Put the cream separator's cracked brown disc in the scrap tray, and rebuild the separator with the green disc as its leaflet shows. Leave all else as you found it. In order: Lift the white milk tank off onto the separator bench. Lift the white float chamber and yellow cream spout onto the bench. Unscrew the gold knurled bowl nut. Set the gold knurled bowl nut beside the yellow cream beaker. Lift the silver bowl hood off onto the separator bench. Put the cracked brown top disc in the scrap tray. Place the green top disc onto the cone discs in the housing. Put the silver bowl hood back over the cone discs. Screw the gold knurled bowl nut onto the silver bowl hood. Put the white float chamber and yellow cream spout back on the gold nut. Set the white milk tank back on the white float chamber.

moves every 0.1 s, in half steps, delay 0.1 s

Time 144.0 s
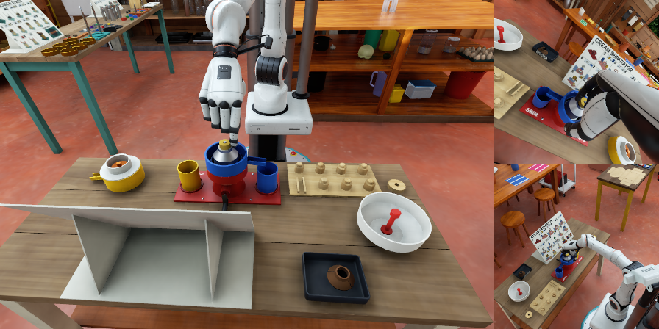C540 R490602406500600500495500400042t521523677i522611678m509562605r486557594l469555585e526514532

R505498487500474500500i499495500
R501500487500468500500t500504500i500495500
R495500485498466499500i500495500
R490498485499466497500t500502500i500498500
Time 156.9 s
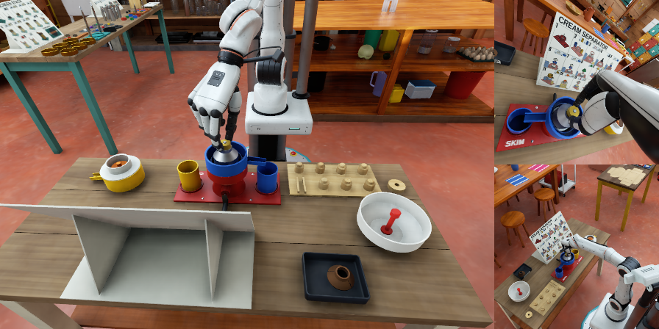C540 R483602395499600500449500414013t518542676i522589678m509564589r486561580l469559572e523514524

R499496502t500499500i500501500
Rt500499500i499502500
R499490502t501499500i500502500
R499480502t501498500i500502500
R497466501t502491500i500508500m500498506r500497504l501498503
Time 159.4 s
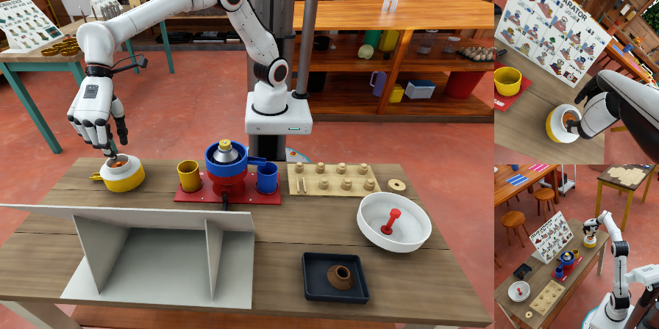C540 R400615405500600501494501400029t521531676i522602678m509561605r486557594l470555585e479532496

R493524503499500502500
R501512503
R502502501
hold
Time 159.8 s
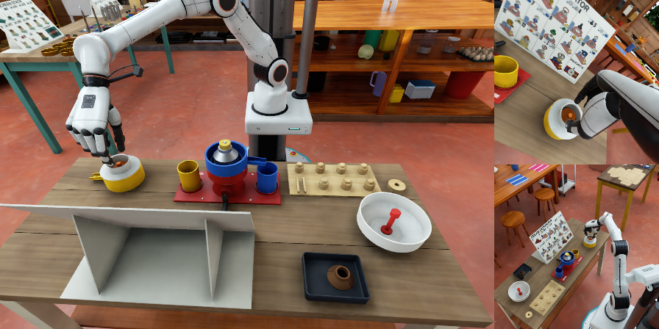C540 R398620405500600500495500400029t521531676i522602678m509561605r486557594l470555585e478533496

hold
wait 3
R504496500
hold
hold
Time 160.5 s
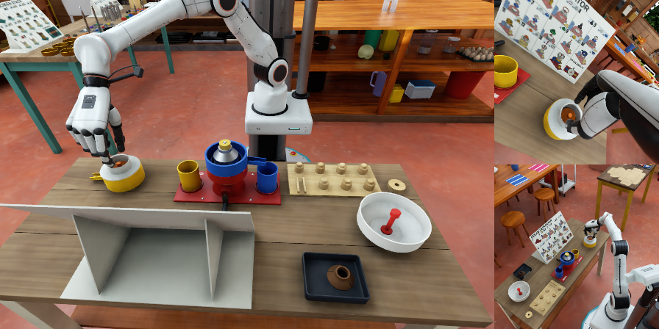C540 R399620405500600500495500400029t521531676i522602678m509561605r486557594l470555585e479533496

hold
Rt500497501i499505500m500501501
Rt500478502i500524498m499505513r499501506l501500502
Rt500448495i500549490m497537545r497515539l501500521
Rt500430479i505569474m495592550r495563563l495530557
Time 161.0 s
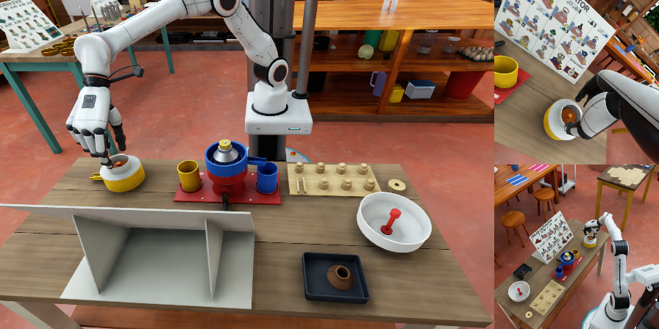C540 R399620405500600500495500400070t521507678i521627676m508569625r485558607l471554591e479533496

Rt500444475i507556473m497614524r496616543l488591553
Rt498468479i505531481m500583497r498604511l484619507
Rt500488489i504511491r502560488l492586478
Rt501495494m501510495r501521490l498537472
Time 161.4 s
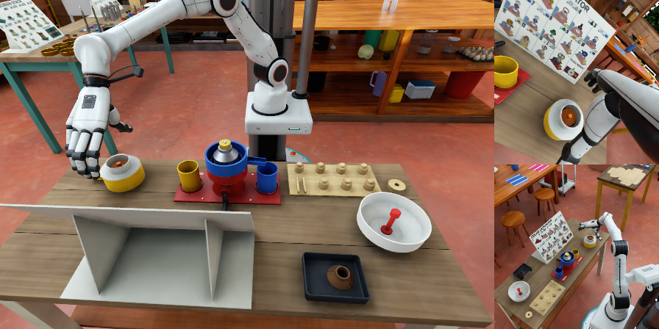C540 R399620405500600500495500400137t520450652i528683649m505681650r481675649l455669628e479533496

Ri502502498r501511494l500511488
Rt500499498l500505493
R500504504t500506504i500495506m500494506r500495506l503493508
R499516506t500510509i500489512m500488512r500487513
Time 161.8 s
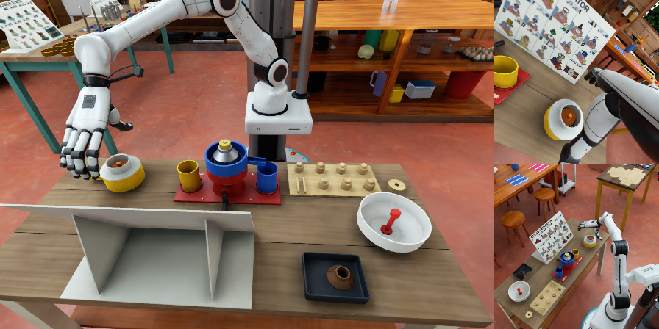C540 R399620405500600500495500400137t521449650i530684648m505684650r482684645l456678618e479533496

R499536509t500512512i500488512m500488512r500487512l503491510
R499556506t500511510i500487512m500488511r500487511l502492508
R498562503t500511507i500487510m500488510r500488510l501490509
R501560503t500510506i500488510m500488510r500488509l501492508
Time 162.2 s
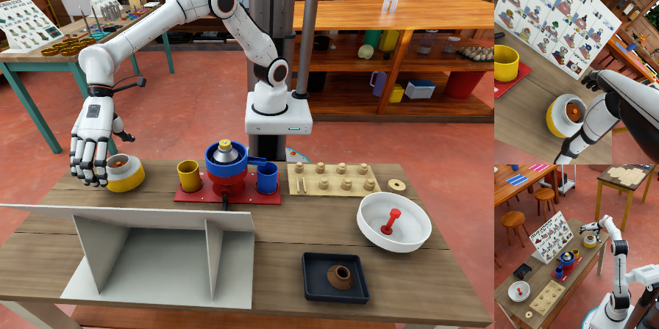C540 R398629406500600501495501400137t521462662i530670663m506670664r482669660l460666631e477534495

R503544502i500488509m500488509r500488508l500490508
R503528502t500504502m500495503r500495503l500491507
R502514501t500502501i500493504m500494503r500496503l500496503
Rt500503502m500496502l500497502
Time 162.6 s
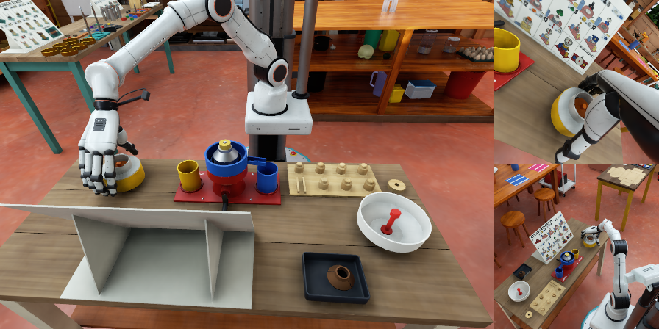C540 R398639406500600501495501400137t521472668i529655673m506657673r482657669l460653642e475537494

Rt500507504l500498501
Rt500500499i500498501m500499500
Rt500508502i500495502m500497501r500499500
Rt500505503i500494503m500495503r500494503l500495503
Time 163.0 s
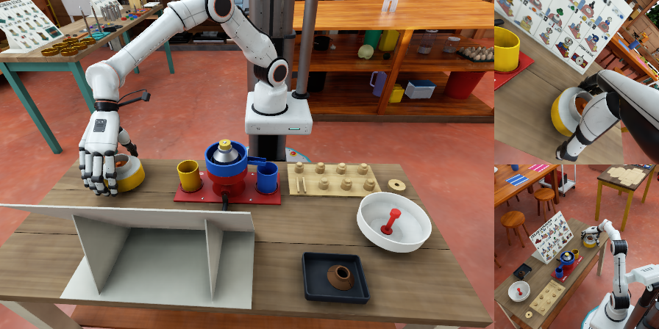C540 R398639406500600500495500400137t521476670i529652675m506653675r483655670l460651643e475537494

Rt500509506i500490503m500490503r500488503l500491506
Rt500507505i500489502m500489502r500488502l500490506
Rt500510503i500493501m500489500r500489500
Rt500502501i501506498m500488500r500489500l501496502
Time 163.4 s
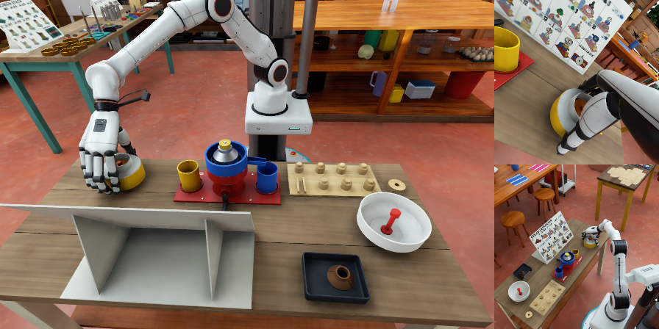C540 R398639406500600500495500400134t521485675i529639679m506641678r483641673l460641649e475537494

Rt500499500m500488500r500488500
Rm500488500r500488500
Rt500510503i500493502m500501500r500501500l500496502
Rt501523505i499487503m500502500
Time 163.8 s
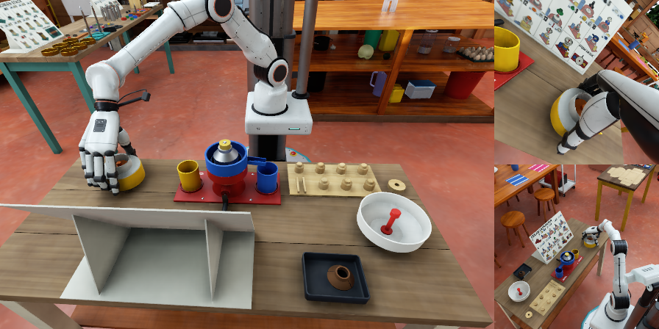C540 R398639406500600500495500400132t521485675i530646678m506630678r483629673l461639650e475537494

Rt501533506i499483503m500500501
Rt500526504m500492500
R502496501t500523504m500489499
R502486501t500519503m501487499
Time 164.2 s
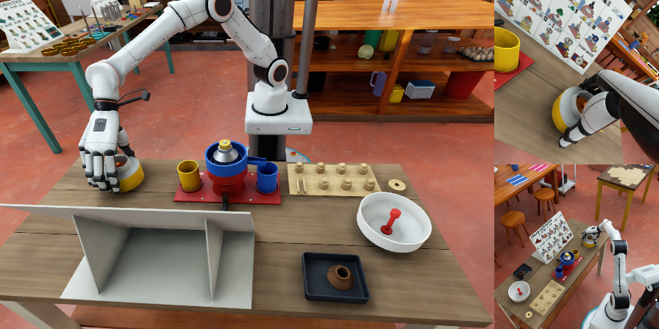C540 R398638406500600501494501400121t521497678i530641678m505637678r483634673l461636652e475537494

R509468501i499487502
R522448499
R544438496
R569434494t499516502i500492502
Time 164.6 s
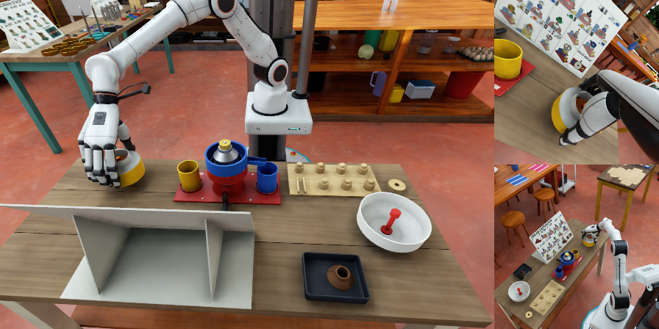C540 R401631406500600500494500400117t521498679i530637679m506635678r483634673l461636652e477534495

R587434491
R593434492
R594434491
R594434491
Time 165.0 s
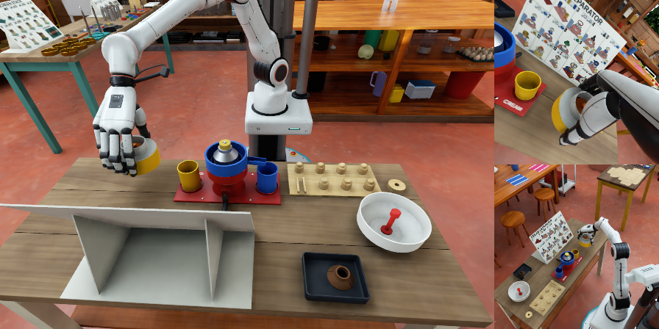C540 R422616403499600500494500400117t521498678i530638679m506635678r483634673l461636652e495523502

R591436491
R593434492t499515502i499490502m500490500
R593434492
R594436491
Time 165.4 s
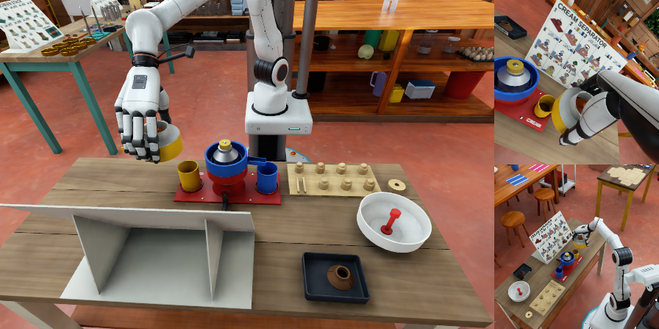C540 R442602401499600500494500400117t521498678i530638679m505635678r483634673l461636652e508517510

R594438491
R594442491
R597452490
R597464490
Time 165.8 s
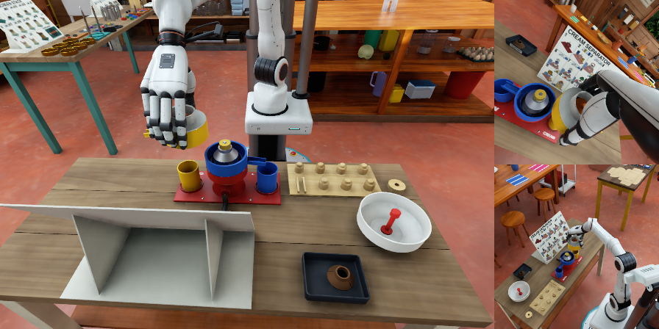C540 R463590398499600500494500400117t520498678i530638679m505635678r483634673l461636652e517515518

R588474492
R580482494
R563494496
R546508497
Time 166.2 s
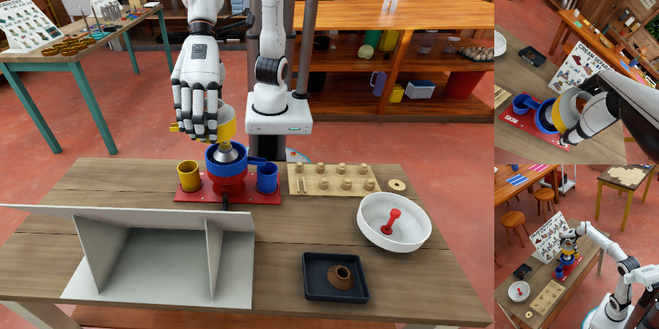C540 R479587397499600500494500400117t520498678i530638679m505635678r483634673l461636652e521514523

R527516497
R510514499
R502508501
R499502502t500514502i499490502m501490500
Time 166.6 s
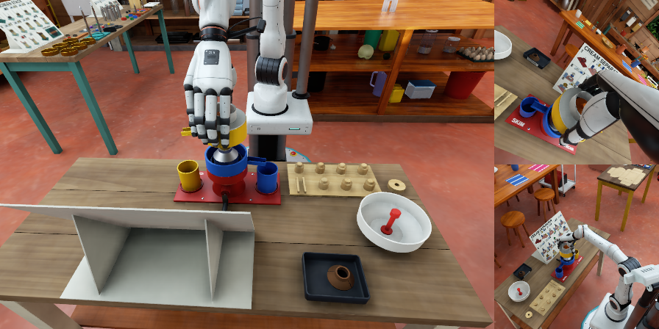C540 R484590396500600500495500400117t520498678i530638679m505635678r483634673l461636652e522514524

hold
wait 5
R499498502
hold
hold
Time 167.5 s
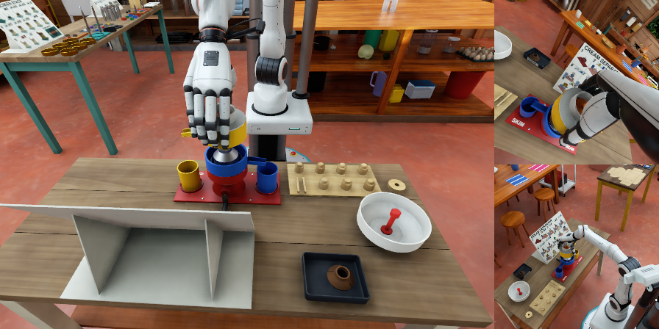C540 R484591396500600500495500400117t520497678i530637679m506634678r483634673l461636652e522514524

hold
R500504500
R498512499
R498528499
R500538500
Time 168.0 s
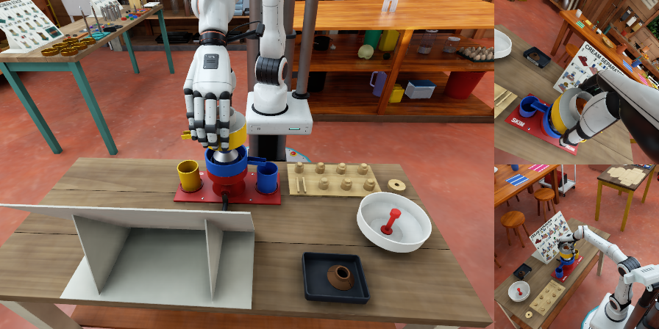C540 R484594396500600500495500400117t520497678i530637679m506634678r483634673l461636652e522514523

R501542503
R499538502
R499530502
R499520502
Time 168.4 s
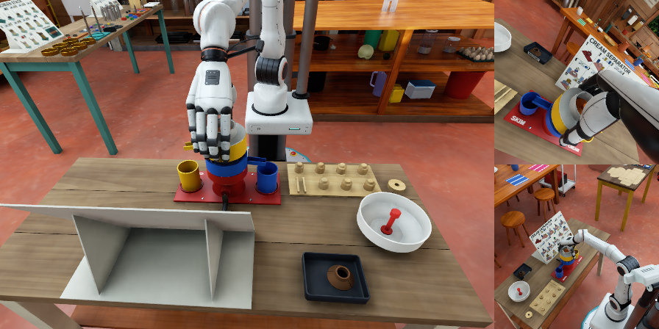C540 R483603396500600500495500400117t520497678i530637679m506634678r483634673l461636652e521514521

R502514501t501514502i498490501
R500510500
hold
Rt500515503i499493502
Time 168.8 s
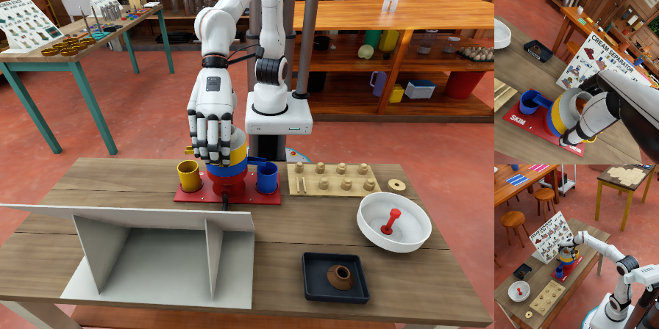C540 R484605395500600500495500400116t521497678i529635679m506633678r483634673l461636652e521514521

hold
hold
R501502503t500513502i500493501m501494500
Rt500505501i500497500m500498500
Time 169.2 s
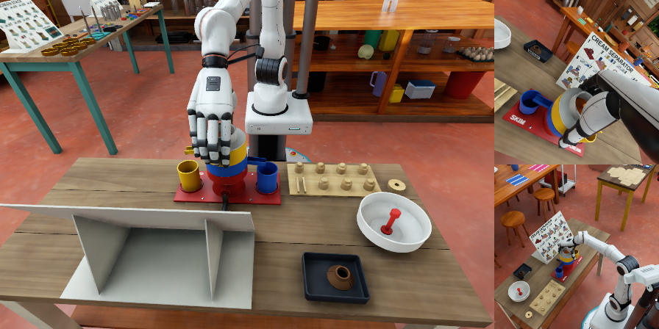C540 R484605396500600500495500400121t521494678i529638679m506634678r483634673l461636652e521514521

R501500503t500501500i500499500m500501500
R499496502t500498500i500501501r500502500l500501499
R500486500t500498500i500501501m500501500r500503500l500502499
R500474500t500499500i500501500m500502500r500504500l500504498
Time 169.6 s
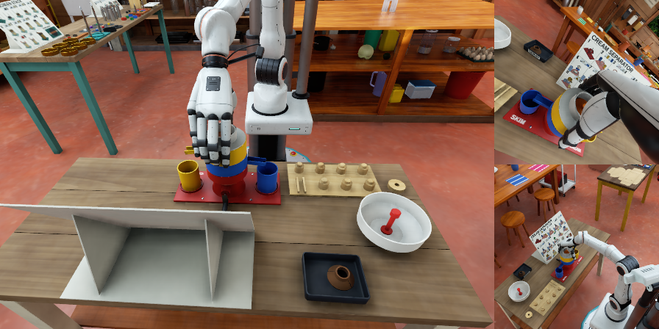C540 R484604396500600500495500400128t521490677i530643679m505635678r483636673l461634652e521514521

R501450503t500497499i499503499m500507500r500507500l499509496
R501430503t500486494i500514494m500518497r500517498l500512494
R504428500t500481491i500521491m500521494r500521494l499518489
R512440495t500480489i500521489m500521490r500519491l499520486
